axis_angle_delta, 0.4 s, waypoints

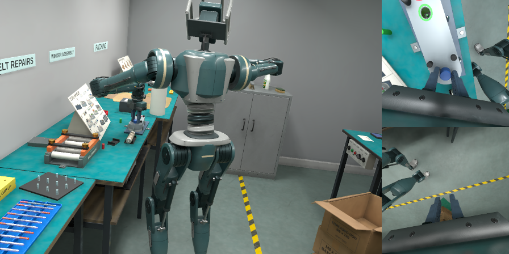R 339 -299 244, 0 0 -100, 87 -50 0, 22. L 413 193 68, 1 0 -100, -84 -55 0, 30. Base. Camera -1367 730 644, 85 -43 -30, -42 -90 12

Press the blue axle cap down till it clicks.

right position: 0.0 0.0 0.0
left position: 0.0 0.0 0.5; rotation: 0.71 0.69 -0.13 0.1; gripper: 4.0
base: 0.0 0.0 0.0
